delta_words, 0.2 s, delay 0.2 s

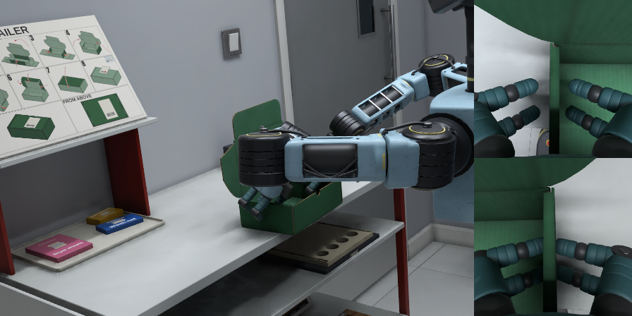R 130 540 1657, -48 81 33, 60 3 80, 3, tips 19 -11 107, 19 8 104, -19 9 106, -19 -10 106. L -9 523 1471, -42 85 31, 59 0 81, 30, tips 19 23 109, 19 -23 109, -19 -23 109, -19 23 109. Base. Camera 1412, -3 25 97, 99 11 0

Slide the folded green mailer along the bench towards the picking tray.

R right 9 up 3 away 6 cw 1 close 3t500508496i500487485m500487489r500514487 L left 6 up 81 near 33 tipnear 3 ccw 10 tipright 7 open 10t500505504i500495504m500495504r500506504 B500500500
